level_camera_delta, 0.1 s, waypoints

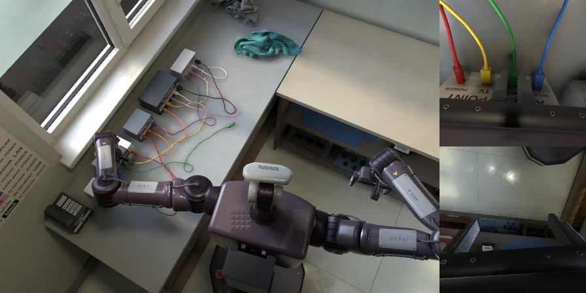R 446 1327 436, 0 100 0, -95 0 30, 110. L -573 1515 627, -3 100 2, -49 0 -87, 14. Base. Camera 1561, -8 90 42, 100 8 0

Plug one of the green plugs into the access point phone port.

R501500500500500500500 L501500500500500500509 B500500500
